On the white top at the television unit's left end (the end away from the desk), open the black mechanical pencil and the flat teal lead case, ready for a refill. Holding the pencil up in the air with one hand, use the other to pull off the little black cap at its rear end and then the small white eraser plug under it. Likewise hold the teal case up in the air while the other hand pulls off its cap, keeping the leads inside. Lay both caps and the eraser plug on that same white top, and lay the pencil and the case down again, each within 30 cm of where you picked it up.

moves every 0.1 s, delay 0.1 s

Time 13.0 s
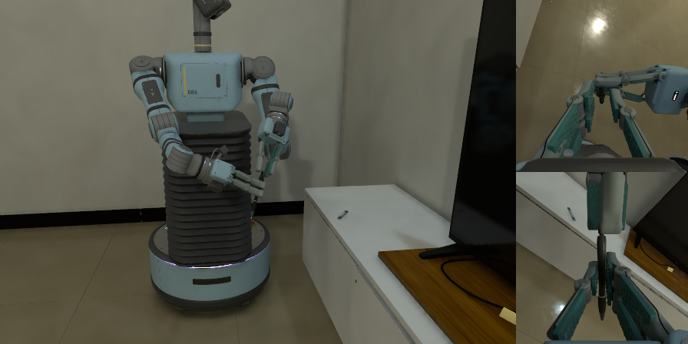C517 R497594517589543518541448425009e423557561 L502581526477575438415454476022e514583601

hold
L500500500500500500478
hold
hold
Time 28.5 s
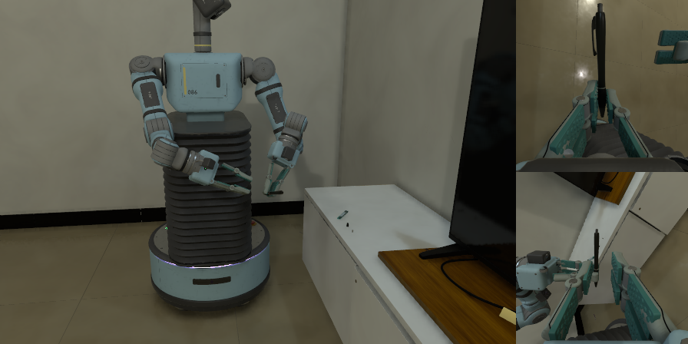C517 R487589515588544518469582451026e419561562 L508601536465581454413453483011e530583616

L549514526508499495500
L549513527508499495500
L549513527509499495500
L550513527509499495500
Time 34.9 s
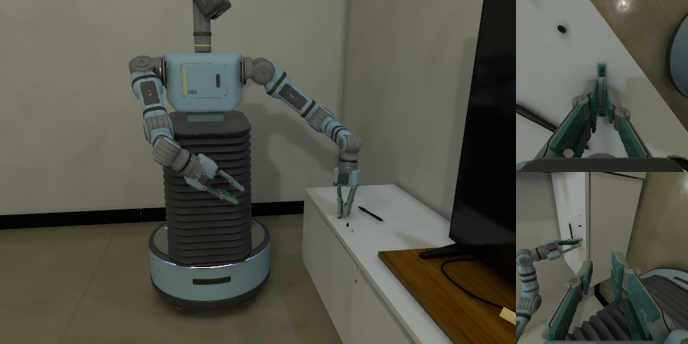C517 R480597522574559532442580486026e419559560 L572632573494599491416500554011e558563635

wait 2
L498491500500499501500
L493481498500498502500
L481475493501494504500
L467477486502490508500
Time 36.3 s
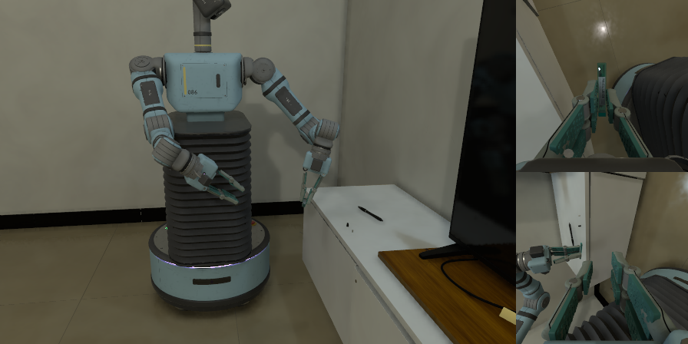C517 R480597522574560532442580486026e419559560 L534614558471595490405472516011e548573622

L449485478502484512500
L449485478502485513500
L448485478502485513500
R500501501 L449484478502485512500
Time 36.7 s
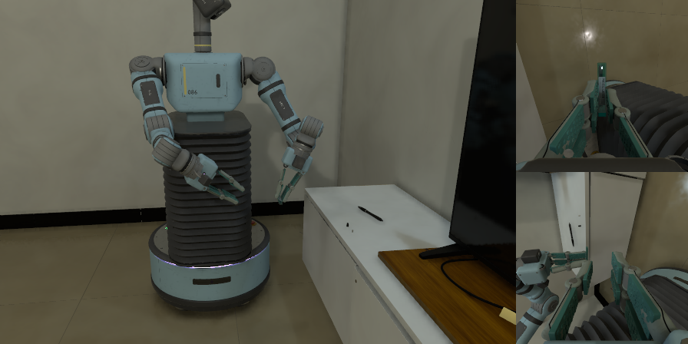C517 R480597522574560532442580486026e419559560 L513608548458590486410457494011e534580612

R505504503 L452485480502485511500
R510507504 L457487482502486510500
R513510505 L467490486501490508500
R513511506 L476492489501493506500
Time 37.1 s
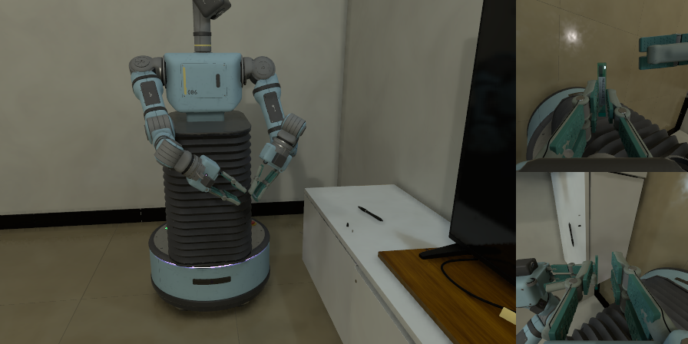C517 R482599523574559532442580486026e420559561 L494602540449583479421445474011e519584604

R512510506 L487495494500496504500
R511508504 L495498498500498502500
R506505502
hold
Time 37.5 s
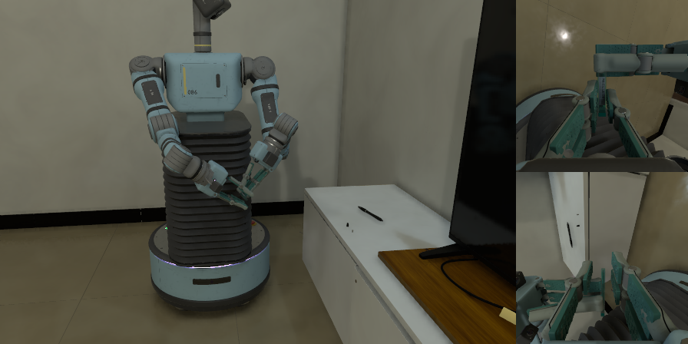C517 R487603525574559532442580486026e423558561 L487600537446580476426441468011e513584602

hold
hold
hold
R501500501500500500474
hold
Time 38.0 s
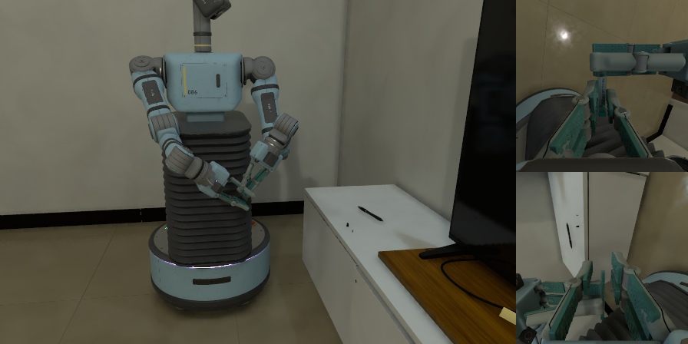C517 R488604525574559532442580486026e423558561 L487600537446580476426441468011e513584602

R500500500
hold
hold
hold
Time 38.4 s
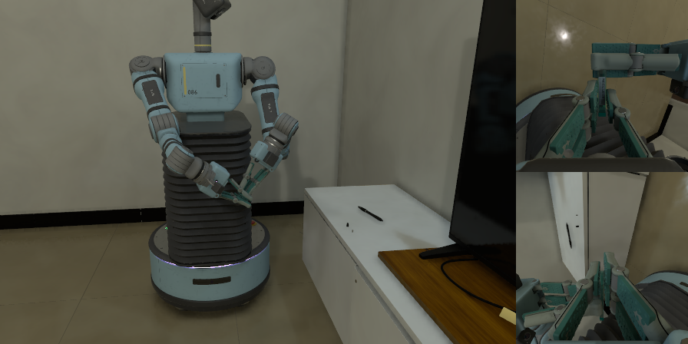C517 R488604525574560532442580486005e423558562 L487600537446580476426441468011e513584602

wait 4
R500498500
hold
hold
hold
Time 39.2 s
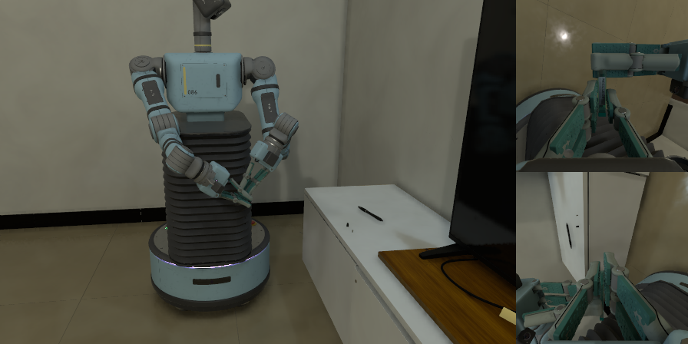C517 R488604525574560531442580485005e423558562 L487600537445580476426440468011e513584602

L499502501500500500515
hold
hold
hold
R500500500 L503495501
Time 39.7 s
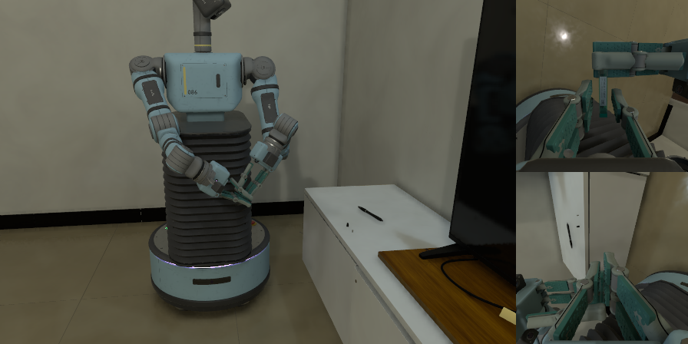C517 R488603525574559532442580486005e423558562 L487600537445580476426440468026e513584603

L509487503
L515477506
L521470509
L523467509499499499500
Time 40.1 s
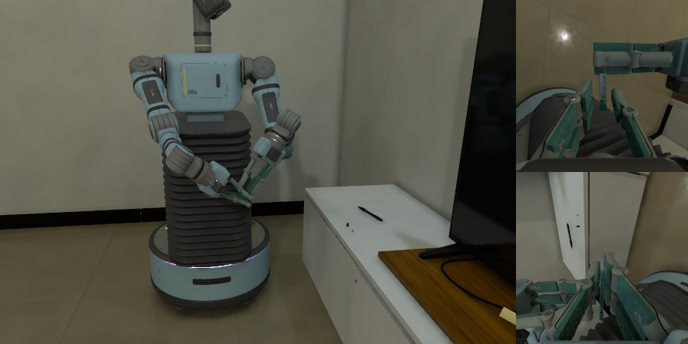C517 R488603525574559532442580486004e423558561 L490596538446580476426440468026e518583602

L521469507497497498500
R500500500508507503500 L516477503495496498500
R500500500523519510500 L509486500493495498500
R500500500535528515500 L504494497492494497500
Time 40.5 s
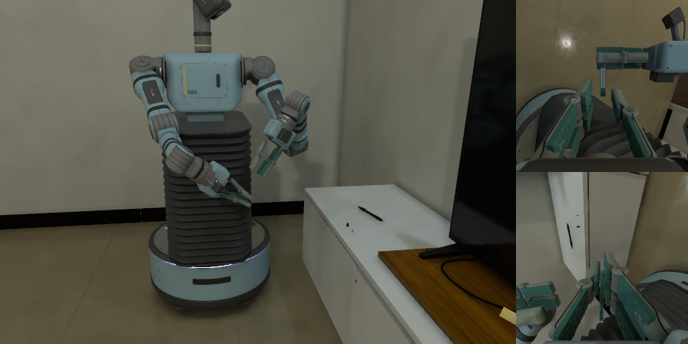C517 R488603525574559532440580491004e423558562 L499583541449581470426441468026e531578602

R500500500540531517500 L503497496491494497500
R499500500540532517500 L503498496491494497500
R500499500539531517500 L502498496492494497500
R500499500531525513500 L499502494494494497500
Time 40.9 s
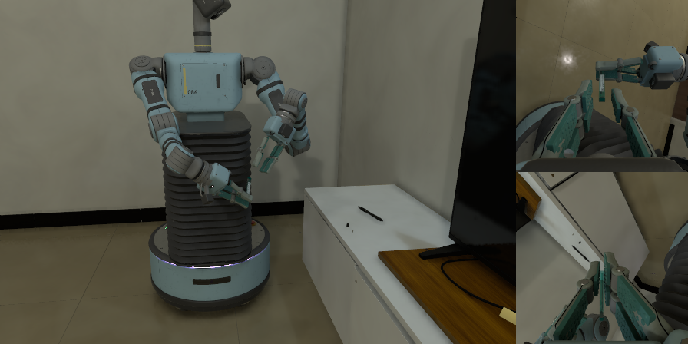C517 R488604525574559532434552555004e423557561 L500581540456578456426441469026e532579607

R500500500516513507500 L496509491496496498500
L494511492
hold
hold
